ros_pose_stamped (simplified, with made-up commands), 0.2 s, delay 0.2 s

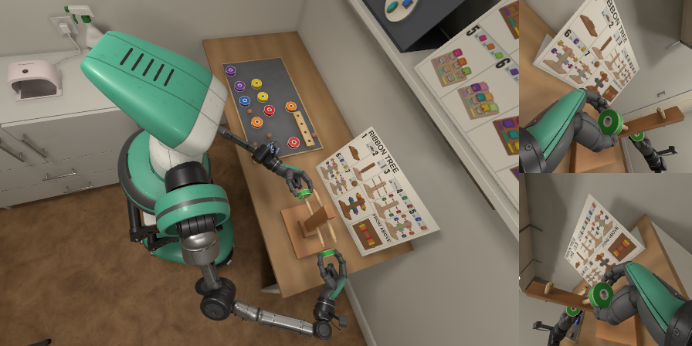R 456 -421 926, 3 100 5, 98 -2 -20, 47, tips 15 16 124, 24 78 125, 6 78 126, -11 43 56, -22 42 51. L 458 -177 927, -1 -100 4, -98 2 19, 47, tips 15 -16 124, 24 -78 126, 7 -78 126, -10 -43 56, -22 -42 51. Base. Camera 92 -413 1783, 24 37 -90, 94 -30 13
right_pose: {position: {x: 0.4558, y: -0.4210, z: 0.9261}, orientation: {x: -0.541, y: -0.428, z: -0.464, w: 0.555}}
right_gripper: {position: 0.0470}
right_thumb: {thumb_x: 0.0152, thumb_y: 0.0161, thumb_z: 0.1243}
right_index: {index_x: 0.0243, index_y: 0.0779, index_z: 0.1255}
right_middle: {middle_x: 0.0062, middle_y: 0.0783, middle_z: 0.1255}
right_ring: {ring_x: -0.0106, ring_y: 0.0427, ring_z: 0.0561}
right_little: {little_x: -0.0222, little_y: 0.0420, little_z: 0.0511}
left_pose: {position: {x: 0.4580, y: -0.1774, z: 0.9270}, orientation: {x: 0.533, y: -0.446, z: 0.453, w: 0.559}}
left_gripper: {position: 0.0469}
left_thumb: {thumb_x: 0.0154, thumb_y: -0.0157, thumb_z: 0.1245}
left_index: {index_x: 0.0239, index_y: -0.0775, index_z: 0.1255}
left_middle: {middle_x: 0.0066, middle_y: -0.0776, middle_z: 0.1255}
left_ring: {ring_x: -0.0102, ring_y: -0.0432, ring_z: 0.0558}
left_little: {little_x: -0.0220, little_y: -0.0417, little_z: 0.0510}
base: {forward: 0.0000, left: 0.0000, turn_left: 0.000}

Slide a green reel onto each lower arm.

right_pose: {position: {x: 0.4509, y: -0.4121, z: 0.9281}, orientation: {x: -0.547, y: -0.420, z: -0.471, w: 0.549}}
right_gripper: {position: 0.0320}
right_thumb: {thumb_x: 0.0161, thumb_y: 0.0292, thumb_z: 0.1225}
right_index: {index_x: 0.0236, index_y: 0.0707, index_z: 0.1247}
right_middle: {middle_x: 0.0061, middle_y: 0.0712, middle_z: 0.1242}
right_ring: {ring_x: -0.0107, ring_y: 0.0429, ring_z: 0.0557}
right_little: {little_x: -0.0215, little_y: 0.0412, little_z: 0.0510}
left_pose: {position: {x: 0.4583, y: -0.1862, z: 0.9277}, orientation: {x: 0.539, y: -0.443, z: 0.456, w: 0.552}}
left_gripper: {position: 0.0322}
left_thumb: {thumb_x: 0.0159, thumb_y: -0.0296, thumb_z: 0.1225}
left_index: {index_x: 0.0227, index_y: -0.0712, index_z: 0.1243}
left_middle: {middle_x: 0.0064, middle_y: -0.0699, middle_z: 0.1233}
left_ring: {ring_x: -0.0103, ring_y: -0.0434, ring_z: 0.0556}
left_little: {little_x: -0.0216, little_y: -0.0417, little_z: 0.0512}
base: {forward: 0.0000, left: -0.0001, turn_left: 0.000}
